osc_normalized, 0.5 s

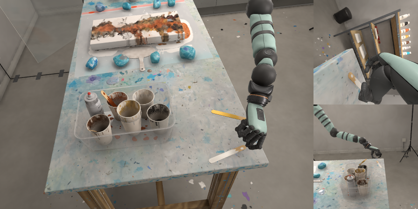R 584 332 924, 53 -26 -81, 55 83 9, 14, tips 16 26 109, 23 67 110, 5 43 74, -11 40 66, -27 37 59. Base. Camera 1082 447 1637, -46 -48 -75, -67 74 -6

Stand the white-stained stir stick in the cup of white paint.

[-0.015, 0.032, -0.056, 0.000, 0.002, 0.011, 0.70, 0.000, 0.000, 0.000, 0.000, 0.000, 0.000, 0.000, 0.000, 0.000, 0.000, 0.000, 0.000, 0.000, 0.000, 0.000, 0.000, 0.000, 0.000]
